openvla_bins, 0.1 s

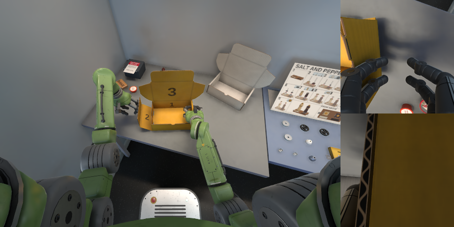R 123 -21 837, -1 -37 93, -100 2 0, 5, tips 17 -13 145, 18 8 142, -18 7 143, -18 -13 144. L -214 -19 784, 19 47 86, -98 13 15, 31, tips 18 24 146, 18 -24 146, -18 -24 147, -18 24 147. Base. Head 0 57. Camera 734, 0 -55 -84

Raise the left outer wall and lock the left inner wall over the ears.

128 128 128 128 128 128 0 128 128 128 128 128 128 128 128 128 128 128 128 139 127 127 128 139 121 64 128 128 128 128 128 128 128 128 128 128 128 128 128 128 128 128 128
